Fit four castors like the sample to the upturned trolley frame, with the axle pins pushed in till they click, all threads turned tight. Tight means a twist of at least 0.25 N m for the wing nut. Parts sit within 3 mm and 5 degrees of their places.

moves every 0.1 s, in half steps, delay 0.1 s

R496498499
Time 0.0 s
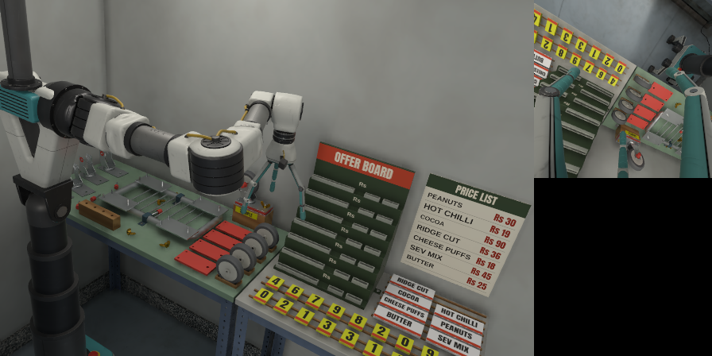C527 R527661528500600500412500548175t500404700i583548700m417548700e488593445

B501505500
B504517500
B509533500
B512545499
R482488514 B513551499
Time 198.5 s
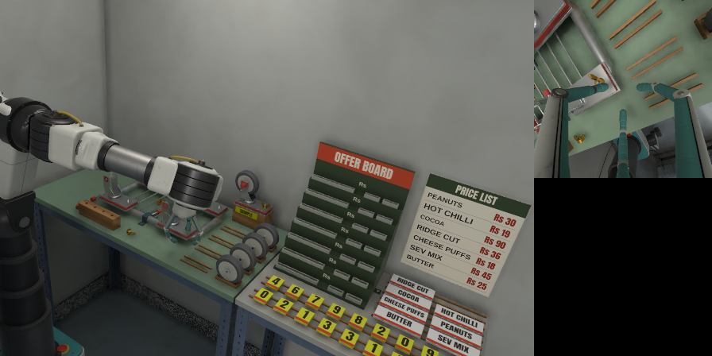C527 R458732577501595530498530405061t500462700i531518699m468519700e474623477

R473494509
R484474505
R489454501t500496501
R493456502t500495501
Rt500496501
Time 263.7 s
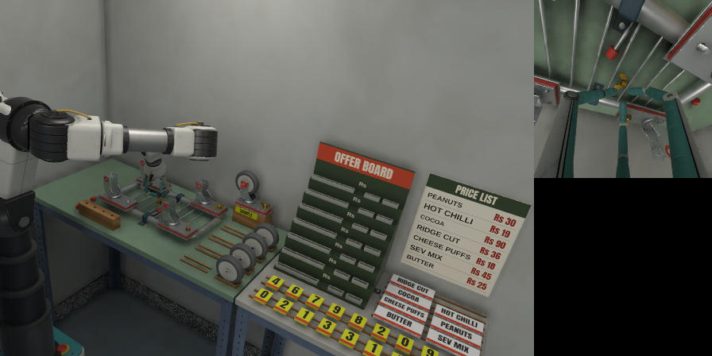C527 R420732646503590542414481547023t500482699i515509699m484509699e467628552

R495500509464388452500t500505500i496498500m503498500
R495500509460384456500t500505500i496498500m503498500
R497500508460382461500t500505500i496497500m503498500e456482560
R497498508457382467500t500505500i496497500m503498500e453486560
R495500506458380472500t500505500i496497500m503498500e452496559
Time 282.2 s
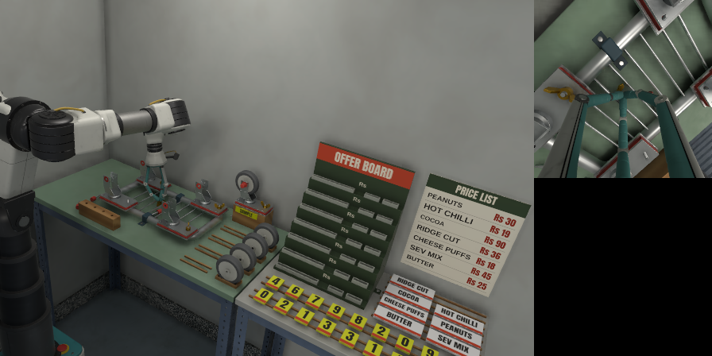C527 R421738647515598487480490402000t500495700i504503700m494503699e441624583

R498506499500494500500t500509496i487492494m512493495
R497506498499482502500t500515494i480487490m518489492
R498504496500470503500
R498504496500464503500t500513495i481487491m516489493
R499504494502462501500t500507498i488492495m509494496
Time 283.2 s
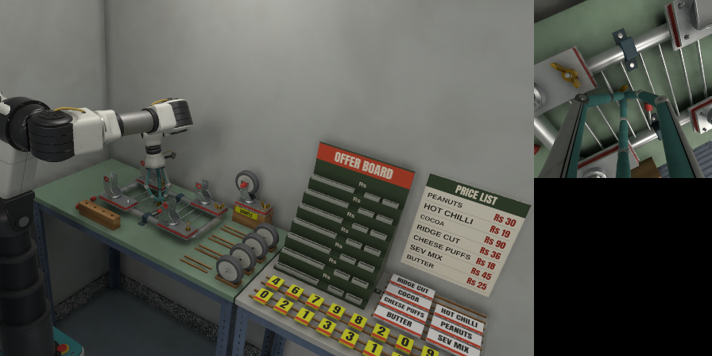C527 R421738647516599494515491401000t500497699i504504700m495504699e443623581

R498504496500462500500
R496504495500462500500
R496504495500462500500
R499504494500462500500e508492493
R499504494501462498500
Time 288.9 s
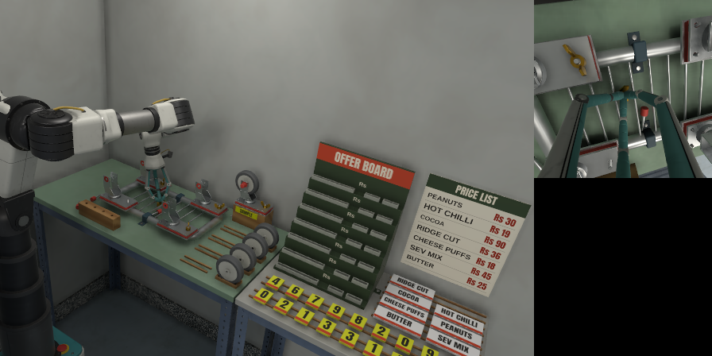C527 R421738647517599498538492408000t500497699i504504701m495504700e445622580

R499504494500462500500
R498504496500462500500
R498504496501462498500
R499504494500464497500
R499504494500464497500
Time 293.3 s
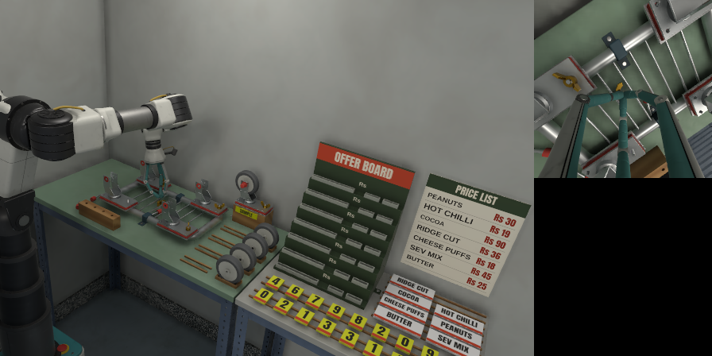C527 R421734646517598490497490401000t500496700i504504701m494504700e442619583

R498522499t500505498
R497518500
R498516499
R497510500t500505498
Rt500506497i491494495m508495496
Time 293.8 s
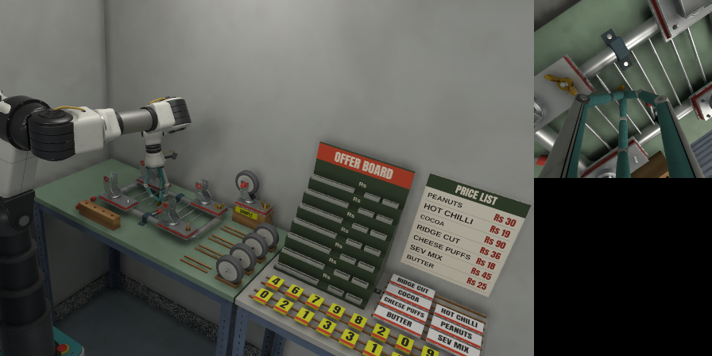C527 R421738646517598490496490401000t500496700i504504701m494504700e441622583

R497506498500490500500t500511495i484490492m514491493
R498506496499478502500t500515494i480487490m518488492
R498504496500468503500
R499504494500464503500t500512497i485490494m512491495
R501504496500462503500t500508498i489492496m508494497
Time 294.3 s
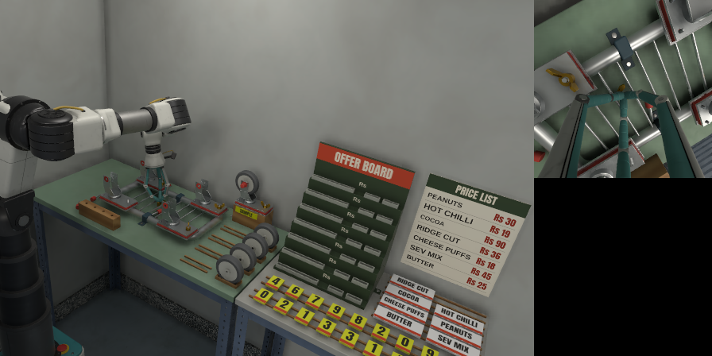C527 R421738646517598491506490401000t500497699i504504700m495504699e442622583

R501504496500462503500
R498504496500462503500t500508497i488490494m510493496
R498504496502462501500t500509496i486490493m512492494
R498504496500462500500i486489493
R498504496500462500500t500508498i489491495m509493496
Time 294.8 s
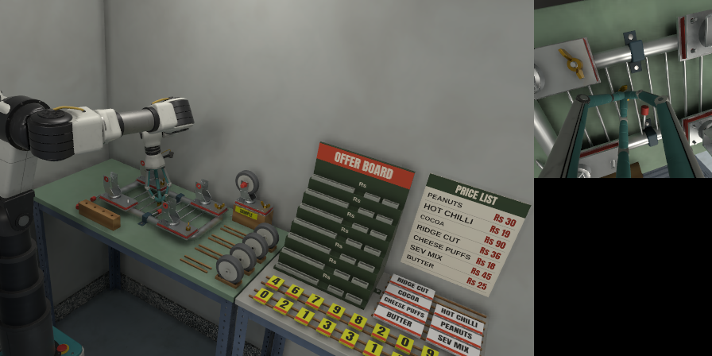C527 R421738647517599497533491406000t500498699i504505701m495505700e444621580

R498504496500462500500
R499504494500462500500
R499504494500464500500t500507497m510493496
R499506494500462500500t500509496i487490493m511492495e509494492
R498504496500462500500i486490493m512492495
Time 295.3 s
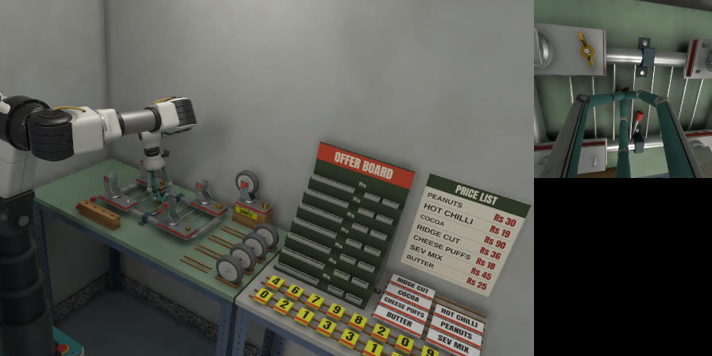C527 R421738647517599502557492418000t500498699i504505701m494505700e447620579

R498504496501462498500t500508498i489491495m509493496
R498504496500462497500
R499504494500462497500
R499504494500462497500
R499506494500464497500
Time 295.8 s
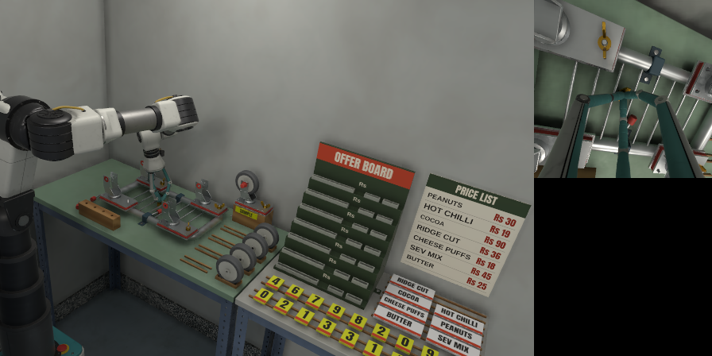C527 R421738646516598507577492437000t500498699i504505701m494504700e448618577

R499506494500464497500
R498506496500464497500
R500506497500472497500
R500504497m510494496
R500492497t500503498i494494496m506496497
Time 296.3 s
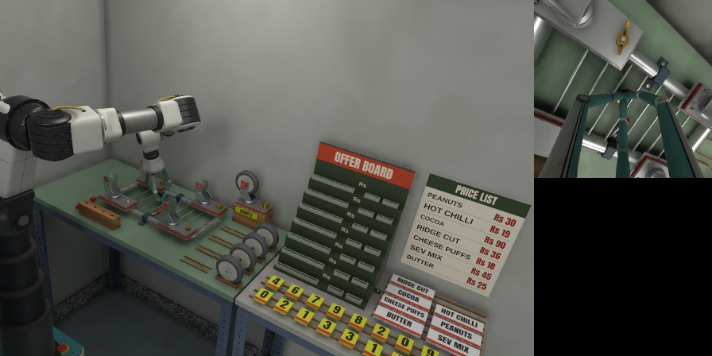C527 R421738646516598512590490458000t500498699i504505701m494504700e450618576

R500476497t500492500i504500498m497501499
R500462497t500485500i512504499m490505500
R496454499t500486501i512506500m490506501
R496466499
Rt500498500
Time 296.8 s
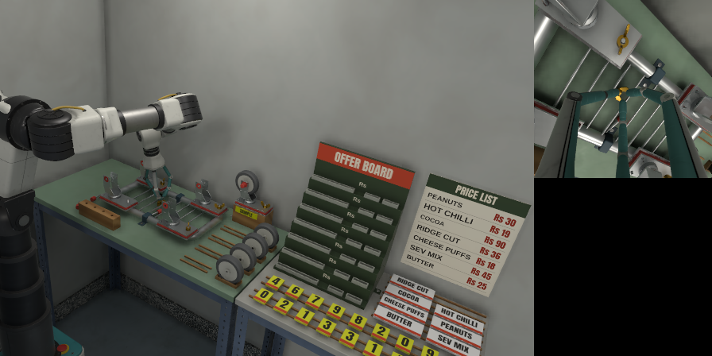C527 R421734646516598512591490461020t500483700i514508699m486508699e451615574

hold
hold
R497500500488466496500t500503500i498499500m502499500
R499502502473430492500t500505500i495497500m505497500
R498506503463404492500t500505500
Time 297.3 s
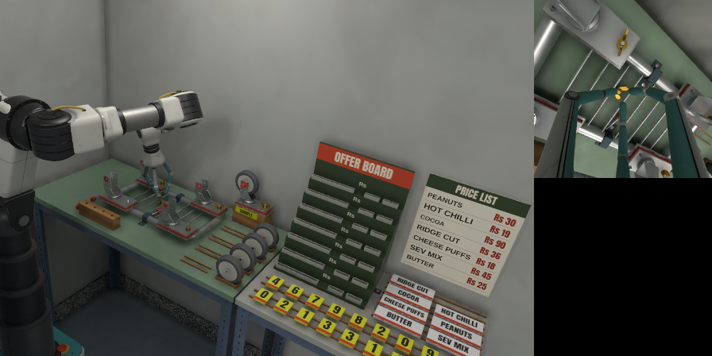C527 R421731646516598511593489464024t500482700i517510700m484509700e451614574

R496506505458396495500t500505500i495497500m505497500
R495506504458394498500t500505500i495497500m505497500
R495504504460398502500t500505500i495497500m505497500
R496502502470428502500t500505500i495497500m505497500
Rt500505500i495497500m505497500
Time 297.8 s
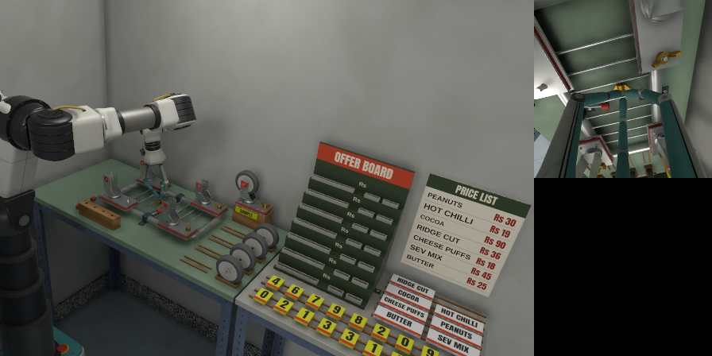C527 R421733646517598495591486539005t500491700i508505700m492504700e445619580

R497500498494486501500t500505500i495497500m504498500
Rt500505498i494496497m507496497
Rt500506498i493496497m508495497
Rt500506498i493496497m508495497
R497502500
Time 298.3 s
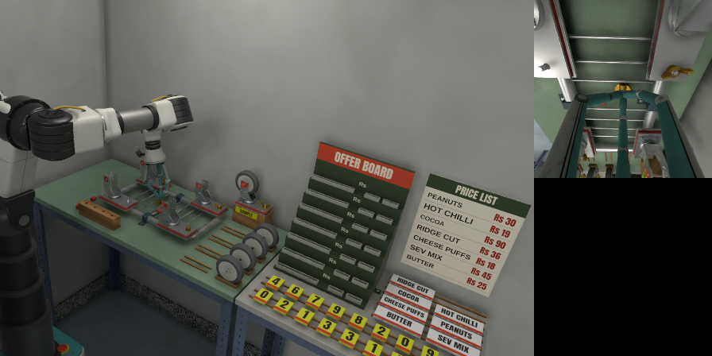C527 R421734646517598491583491555000t500495700i505503700m495503700e443620582

R497510500t500506498
R498516499
R498520499
R498520499
R498518499
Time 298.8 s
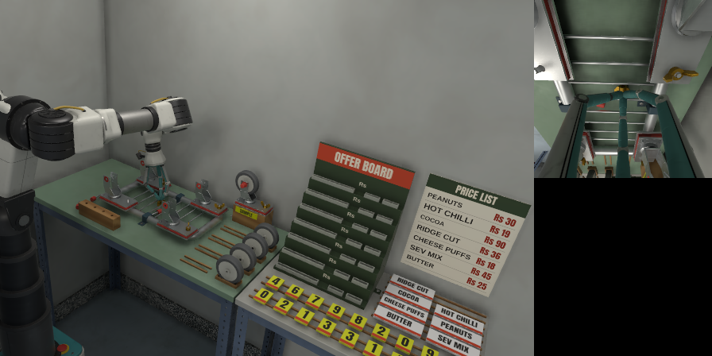C527 R421737646517598491583490555000t500495700i505503700m495503700e442622582

R498514499
Rm507496497
R498506499501508498500t500511496i487492495m514492494
R498506499503518500500t500515493i481489491m520488490
R498506499502528501500e499506502
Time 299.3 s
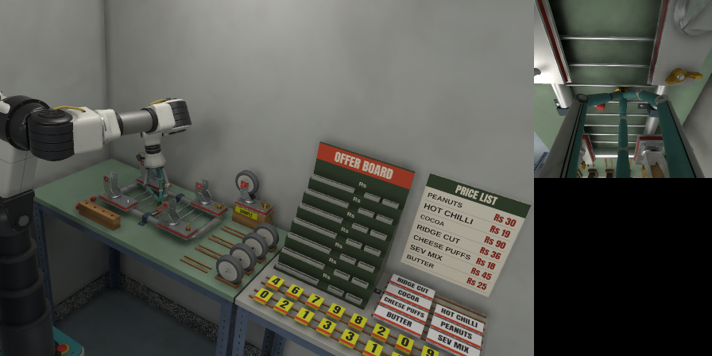C527 R421738646517598491584490553000t500495700i505503700m496503700e442623582

R500506500502534501500t500515494
R501504498502538501500
R501504498502538501500
R500504497502538501500
R500504497502538501500
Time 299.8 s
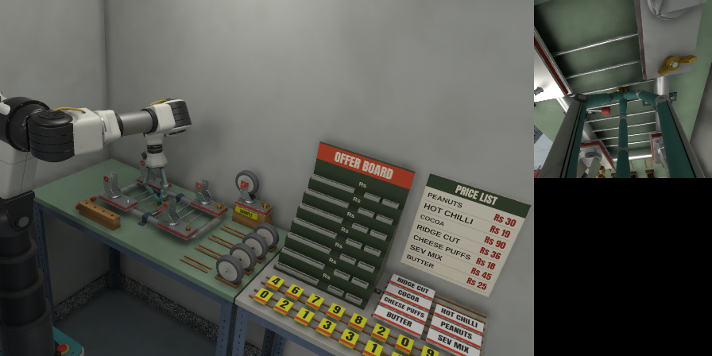C527 R421738646514598488595491530000t500496699i504503699m496503700e442624582

R498504499502538501500
R500504500502538501500
R498504499502538501500
R500504497500538500500
R500504497499538502500
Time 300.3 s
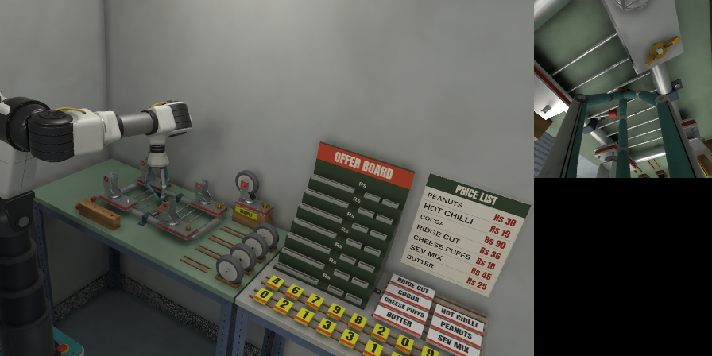C527 R421738646509599486600491503000t500496699i504503699m496503700e442625582

R500504497499538502500
R500504497499538502500
R498504499498536499500i482489492
R498504499498536499500
R498504499498536499500
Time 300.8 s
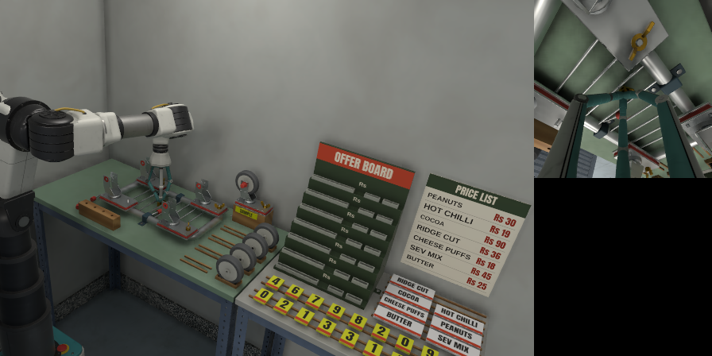C527 R421738646504599484597492477000t500496699i504503699m496503700e443627581

R500504497497538500500
R500504497496538499500
R498504496496538499500
R497504498497538498500
R497504498497532498500
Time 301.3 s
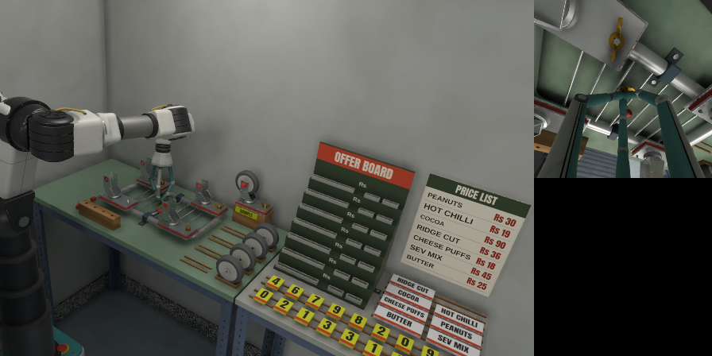C527 R421738646500598481587491452000t500496699i504503699m496503700e443628581

hold
R497496498t500512496i485490493m517490492
R497482498t500501498i496497497m505497496
R497468498t500489500i508504500m492504499
R497456498t500486501i512507501m488507500e508470496
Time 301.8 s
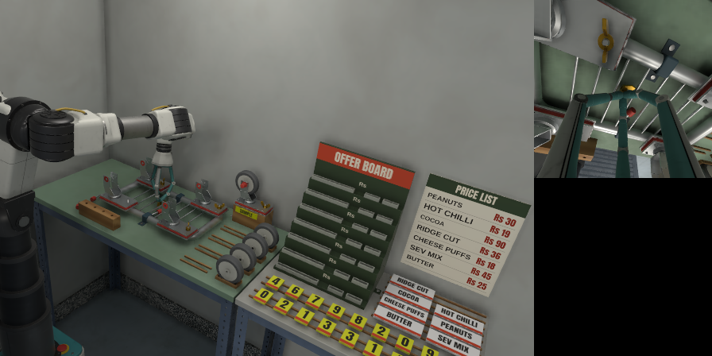C527 R421737645499598480581490442000t500494699i505503699m495503699e443628581

R497460498i511506501
hold
Rt500499500i502501500m498501500
hold
hold
R504502495526506518500t500506500i496498500m505497500
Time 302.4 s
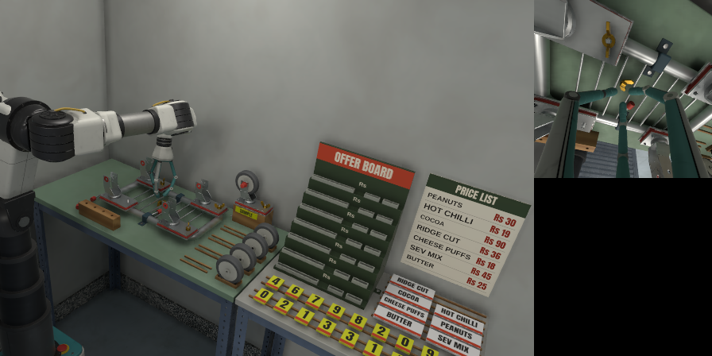C527 R421732645499598480581490442025t500481700i517509699m483509700e444624581

R506506492553514536500
R514510488575520551500t500506500i496498500m505497500
R513508487577520555500t500506500i496497500m505497500
R509504492556514539500t500506500i496497500m505497500
R505500496t500506500i496498500m505497500
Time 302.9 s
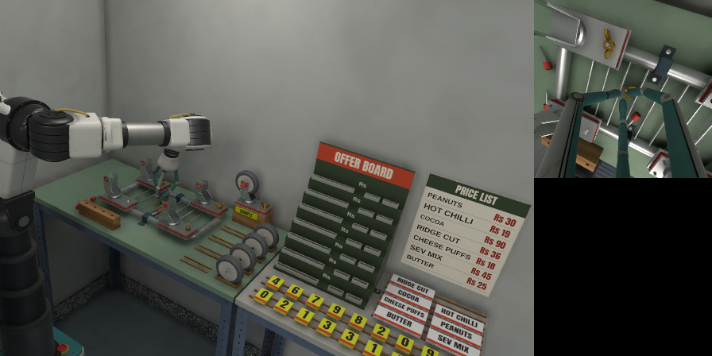C527 R420734646475596515574529439011t500489700i512507700m490506700e464628557

Rt500506500i495498500m505497500
Ri496498500m505497500
Ri496497500
Rt500504498i497498499m504497498
R496500499495502494500t500506497i494497497m507495496
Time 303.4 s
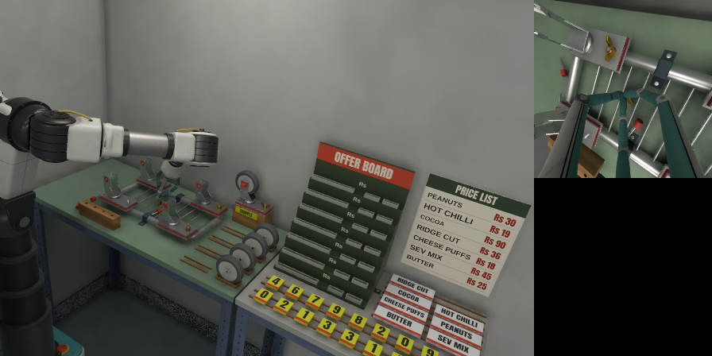C527 R421733647468590528569543441000t500495701i506504700m495503701e468632548

R493504502485504483500i494496497m508495496
R488508506477506474500t500506498
R487514507473506469500
R491518505478504476500
R493518502487502485500e471490543
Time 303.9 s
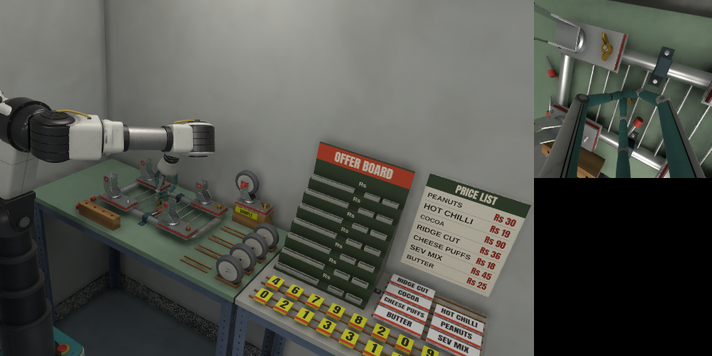C527 R420736647479596519571528436000t500496700i506504699m495503700e464628558

R498516499
R498508499
R500506497498506499500t500507498m507496497
R498504499498518499500t500507498
R498504499498530499500
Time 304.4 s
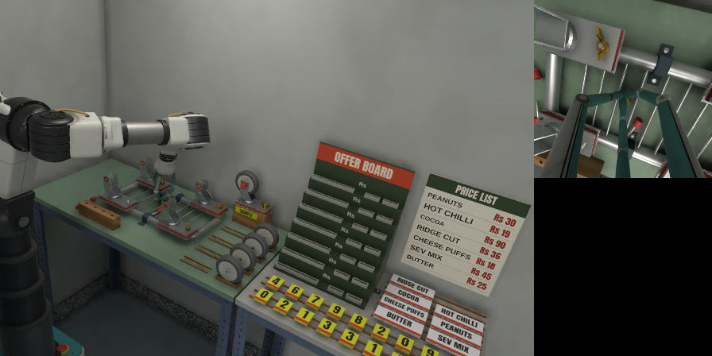C527 R420738647485598513572520433000t500495700i506503699m495503700e460626564

R497504498497536498500i495498498
R497504498497536498500t500506497
R497504498497536498500
R497504498498536499500m507497498
R497504498498538499500t500506498
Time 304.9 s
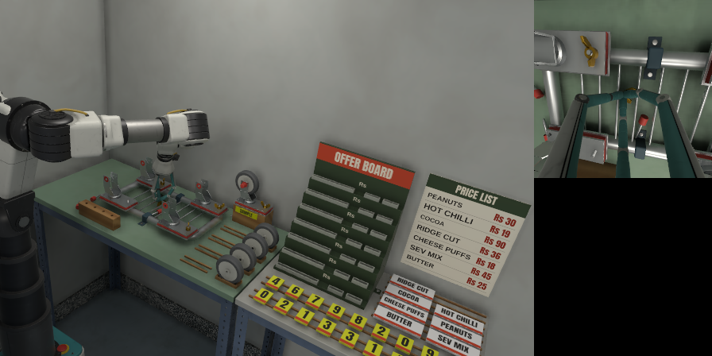C527 R420738647490598514554518418000t500495700i506503699m495503700e459624565

R497504498498538499500
R495504496498538499500
R495504496498538499500
R495504496501538498500i495499499e494486508
R495504496501538498500t500505498
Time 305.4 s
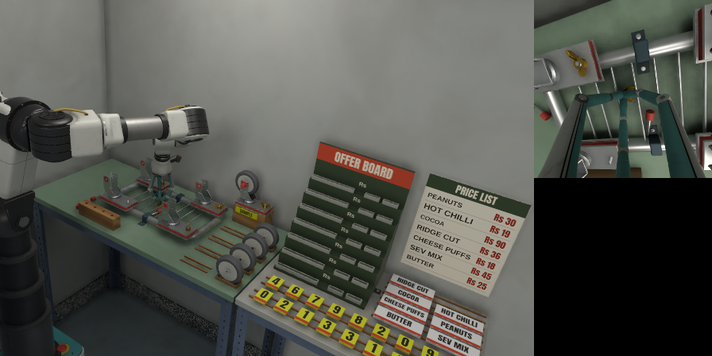C527 R420738647495599516530516406000t500495700i506502698m495504700e458621567

R495504496501536498500
R495504496500536500500i496499499
R495504496500536500500
R495504496500538500500
R495504496501538498500
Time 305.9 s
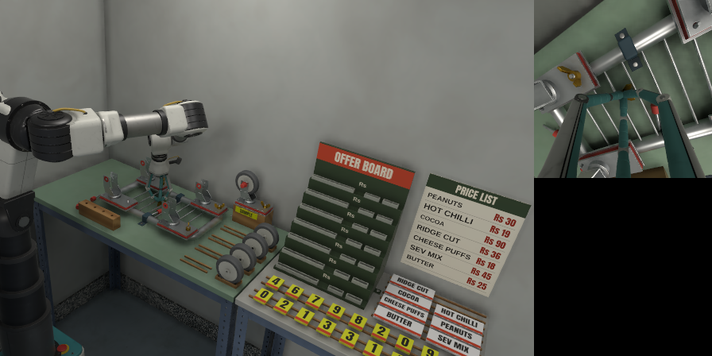C527 R420738647500599517504517402000t500495699i506502698m495504700e456618569

R495504496503538500500i496500499
R495504496503538500500e500510500
R495504496503538500500
R495504496503536500500t500504498
R495504496503530500500
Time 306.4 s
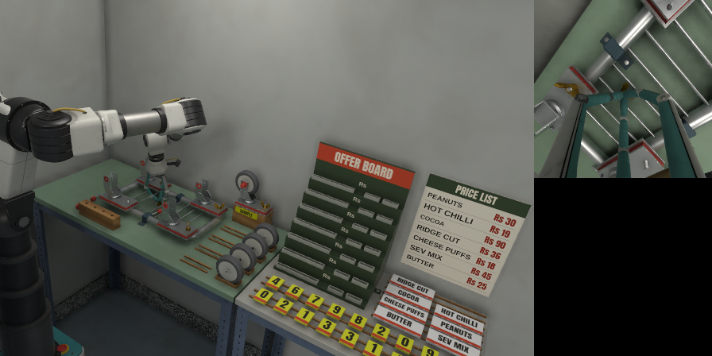C527 R420738647505598518477519405000t500495699i506502698m496504700e455617570

hold
R497496498t500502499i497502500m504497498
R497480498t500494500i503505501m497501499
R498466499t500486500i510509501m489505499
R497456500t500484500i512508501m488507500
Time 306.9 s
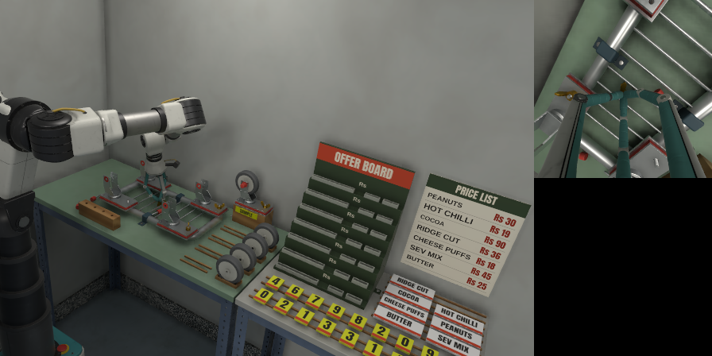C527 R420738647508598518465520409001t500493699i507504699m495504699e454617571

R497462498t500491500
R497476498i503501500
Rt500501500m499500500
hold
Ri499499500
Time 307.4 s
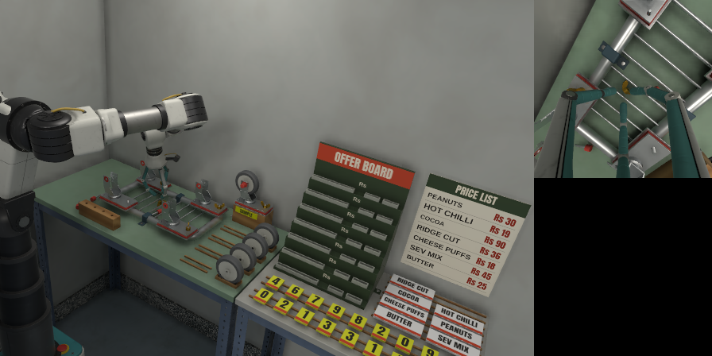C527 R420732647508598518465520409029t500479699i518511699m483511699e455613569

hold
R497498500500504503500t500501500i499499500m502498500
R498500499504516511500t500504500i497497500m503498500
R501502498507528521500
R504502498508538529500t500501500m502499499
R504502498507542533500t500505499i492496498m508495498
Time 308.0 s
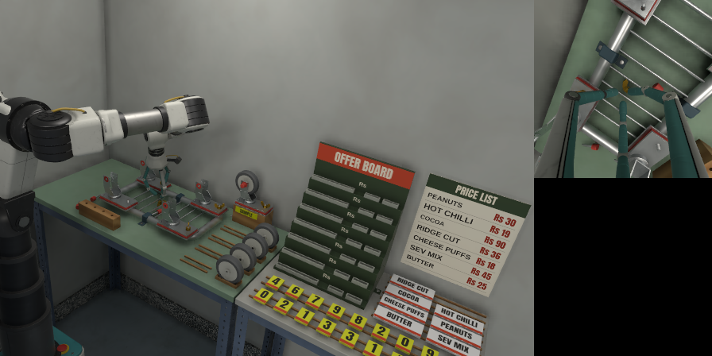C527 R420732647502598520454519413021t500483699i515508699m486508699e457614567

R504502498506544535500t500501500i498499499m502499499
R504502501504544534500t500506499i493496498m507496498
R506504499504542534500t500498501i504502501m496502501
R506504499501542534500
R504504498500542536500
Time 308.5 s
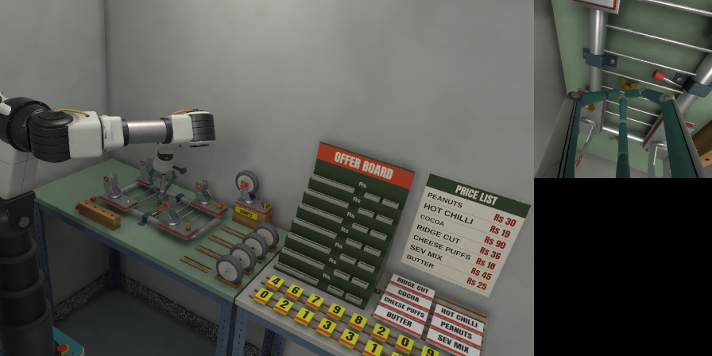C527 R421733647485596526426507433013t500486699i511506698m490506698e464621558

R501504498499540537500m498501501
R503504500497540536500
R503506500496538535500
R503510500496532528500
R501516498497524523500
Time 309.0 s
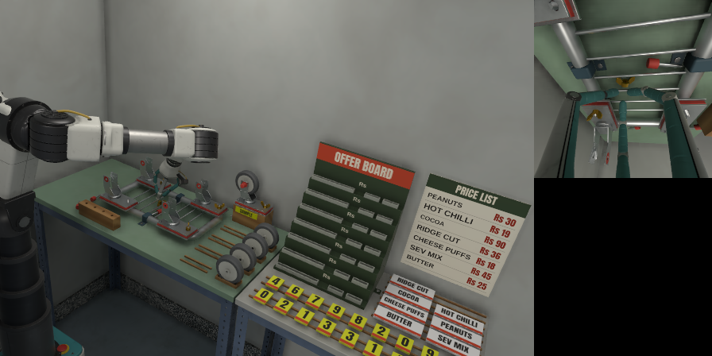C527 R421734648469590530411484458019t500484699i514508699m486508700e468630549

R498518499
R497520498
R496518499
R497514500
R497512500
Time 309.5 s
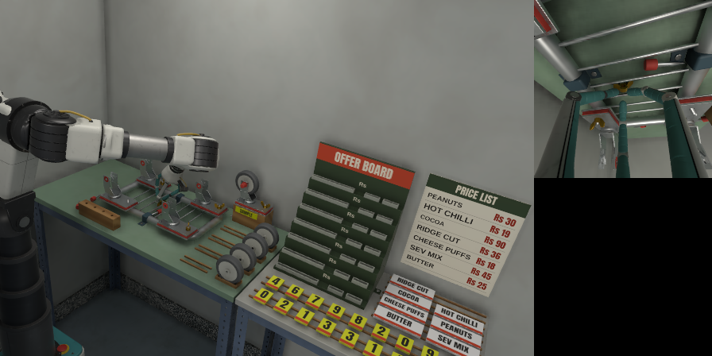C527 R421737648464588532409476465019t500484699i514508699m486508700e469636546

R498510499500502500500
hold
R497504498500500500500i501500501
R492504497498490499500
R491504495498482499500
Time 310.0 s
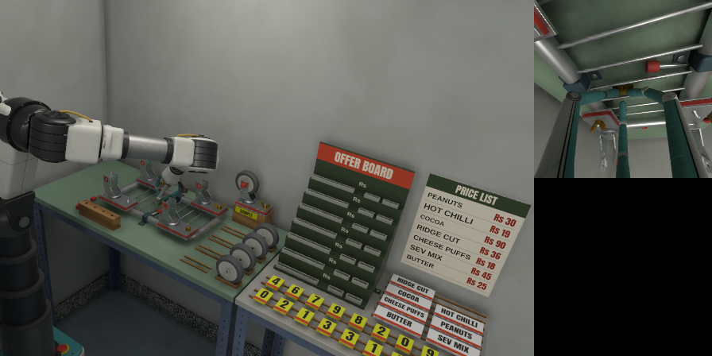C527 R421739648464588533409476465018t500485699i513509699m486508700e468637546

R486504495498476499500i502499501
R486504492500474500500
R486504492500472500500i504500502
R486504492500472500500i504501502
R488506493499480502500t500500501i504501502
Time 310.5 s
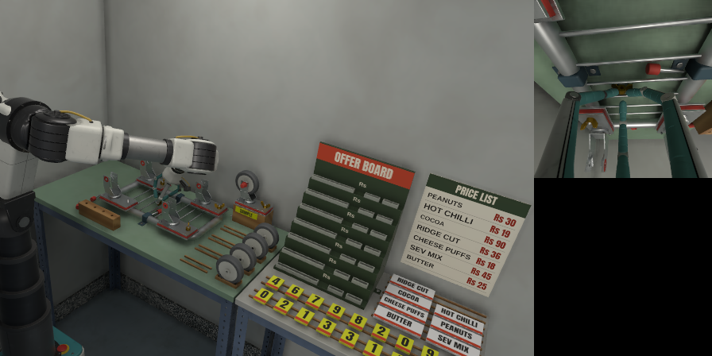C527 R419739647460588526416477450018t500484699i512507699m486508700e467639548

R489504494i504502501
R492496494i505502501
R494486495t500501500
R495476496498500499500
R496470499496500495500t500498500i502502500m498501500
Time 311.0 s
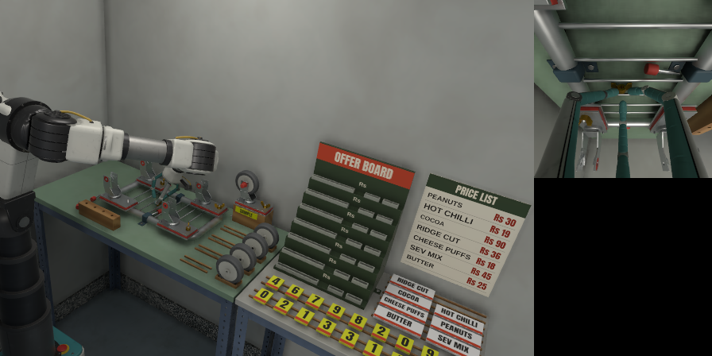C527 R418738646458588523420476445021t500484700i516508700m486508700e467639549

R492472501492500484500t500492500i505504500m493504500
R488480503485498473500t500487500i509506499m489507500
R486484505481500465500t500485499i512507499m487508500
R488488506478500463500e460434578
R489490504478500460500t500495500
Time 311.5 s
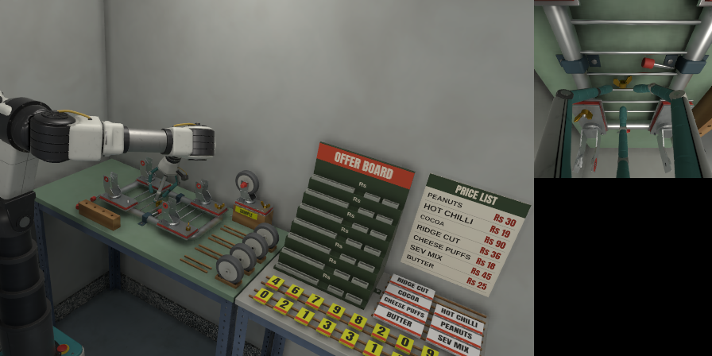C527 R418734646471595516417484447051t500468699i528516699m473516700e465631555

R492492504480500461500
R493494502487500472500m499500500
hold
hold
hold
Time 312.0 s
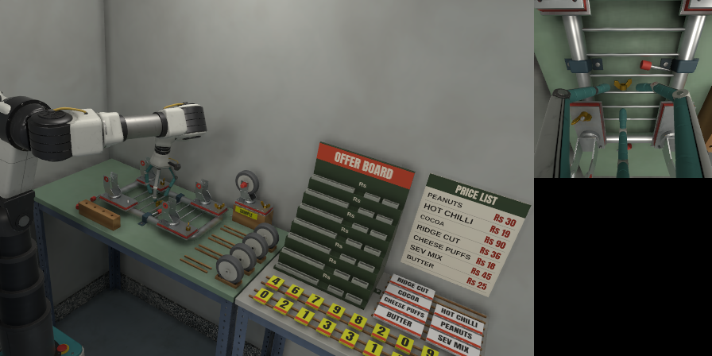C527 R418734646491599505415495448057t500465700i530517699m470517700e456621569

hold
hold
R498498499495476491500t500506500i495498500m505497500
R501498498492454481500t500511500i491495500m510494500
R501498498488436476500t500512500i490494500m511494500
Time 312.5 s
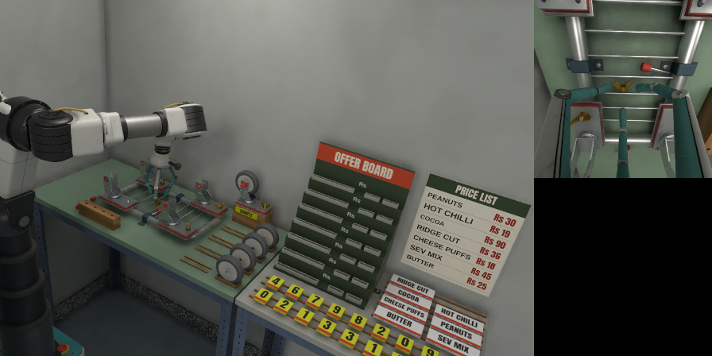C527 R419734646493600503418497443050t500469700i528516699m473515700e456621570

R502498497487430475500t500506500i490494500m505497500
R504500495483430476500t500505500i496498500m505497500
R504500495480430477500t500501500i501500500m501500500
R504500498479430478500t500505498i496497498m507496498
R502500497475430480500t500502500i498499500m502499500
